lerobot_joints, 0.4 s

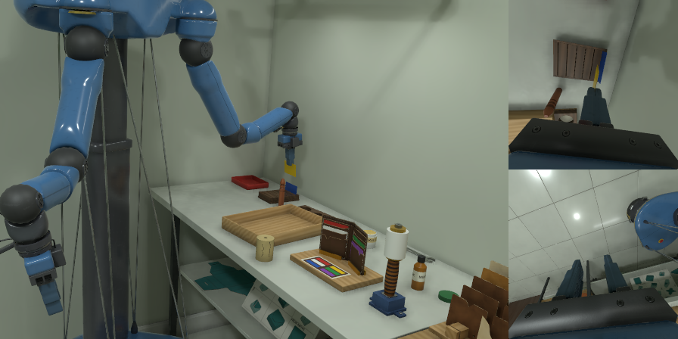R joints 48 33 65 13 -105 -108, 460 -574 907, 8 23 -97, -88 47 4, 38. L joints 83 26 84 1 -104 -105, 149 741 947, 3 11 -99, 37 92 11, 0. Torso joints 737. Base. Camera 1382 -1145 1464, -58 78 -24, 79 61 6
{"right_j1.pos": 48.4, "right_j2.pos": 32.9, "right_j3.pos": 65.0, "right_j4.pos": 12.6, "right_j5.pos": -104.7, "right_j6.pos": -107.6, "right_grip.pos": 41, "left_j1.pos": 82.9, "left_j2.pos": 26.3, "left_j3.pos": 84.2, "left_j4.pos": 1.1, "left_j5.pos": -104.1, "left_j6.pos": -104.7, "left_grip.pos": 0, "t1.pos": 737.1, "forward.pos": 0.0, "left.pos": 0.0, "turn_left.pos": 0.0}

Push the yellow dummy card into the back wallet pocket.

{"right_j1.pos": 48.5, "right_j2.pos": 32.9, "right_j3.pos": 65.0, "right_j4.pos": 12.6, "right_j5.pos": -104.8, "right_j6.pos": -107.6, "right_grip.pos": 41, "left_j1.pos": 78.1, "left_j2.pos": 19.2, "left_j3.pos": 109.8, "left_j4.pos": 2.6, "left_j5.pos": -109.2, "left_j6.pos": -101.1, "left_grip.pos": 0, "t1.pos": 737.1, "forward.pos": 0.0, "left.pos": -0.1, "turn_left.pos": 0.0}
